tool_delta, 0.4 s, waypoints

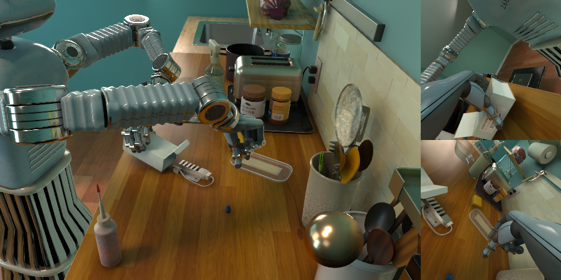R 92 497 702, 15 96 -24, 47 15 87, 14, tips 17 62 127, 16 115 127, 7 70 81, -9 63 72, -20 60 63. L -172 551 847, 20 94 -28, 44 17 88, 76, tips 16 -40 128, 25 -131 128, 6 -134 127, -11 -136 122, -27 -130 106. Camera 612, 1 54 84, 100 -3 0

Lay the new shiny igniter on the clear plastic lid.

R626525506491492513498t499501500i500500500m500499500r499500500l500500500 L553485473500500500485t500497500i500503500m500501500r500500500l500500500
